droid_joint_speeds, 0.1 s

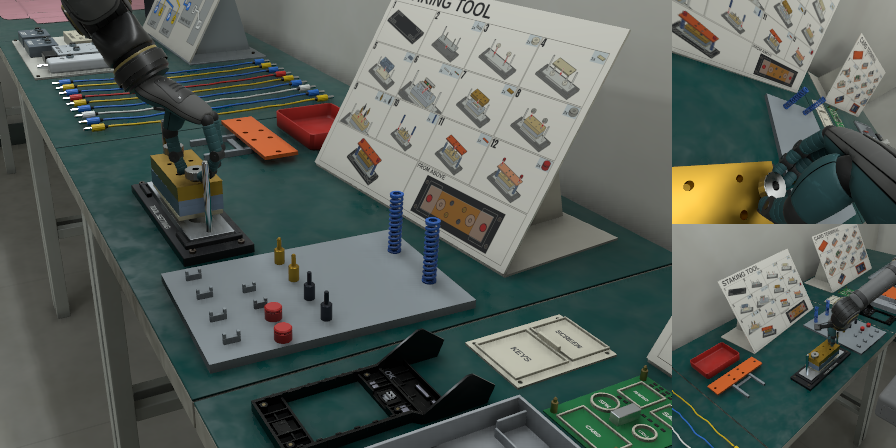R joints 55 68 77 130 -112 88 127, 434 5 90, 0 -1 -100, 65 -76 1, 21, tips 13 22 104, 17 57 105, 3 55 105. Torso joints 582. Base. Camera 176 -869 434, 42 81 -42, 89 -46 1

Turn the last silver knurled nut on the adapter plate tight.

[0.85, -0.06, 0.13, 0.49, -0.58, -1.16, -1.41, 0.64, 0.000, -0.033, 0.000, 0.007, 0.051, 0.001, 0.000, 0.036, 0.000, 0.000, 0.000, 0.000, 0.00]
